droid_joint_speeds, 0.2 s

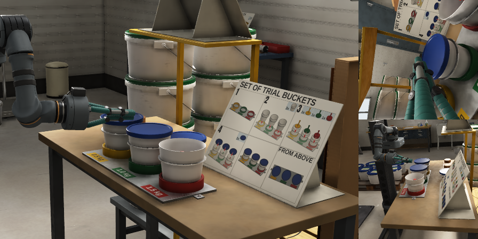R joints 66 26 71 89 -55 -98 79, 400 -590 183, 98 -18 -11, -21 -85 -49, 2. Torso joints 803. Base. Camera -442 -2096 606, 54 80 -25, 83 -56 2

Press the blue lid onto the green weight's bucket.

[-0.19, -0.15, -0.33, -0.01, -0.34, 0.87, 0.04, 0.99, 0.000, 0.000, 0.000, 0.00]
